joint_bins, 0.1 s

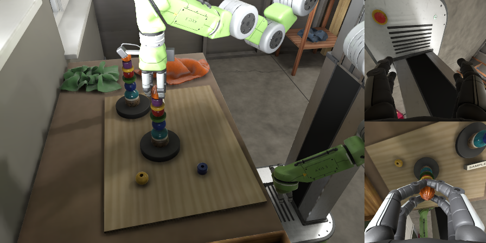R joints -27 52 56 9 71 -160 -161, 588 63 1036, 1 1 -100, -19 -98 -1, 0, tips 19 -3 142, 18 9 144, -18 16 146, -18 -7 144. L joints -10 -53 41 67 58 -88 108, 88 67 508, -33 -46 -82, 4 -88 48, 126, tips 18 74 147, 18 -74 147, -18 -74 147, -18 74 147. Torso joints 608. Base. Camera 623 698 1489, -13 -74 -66, -99 17 0

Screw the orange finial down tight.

128 130 126 126 129 128 170 0 128 128 128 128 128 128 128 128 128 128 128 128 128 129 127 127 128 129 127 255 128 128 128 128 128 128 128 128 128 128 128 128 129 128 128 128
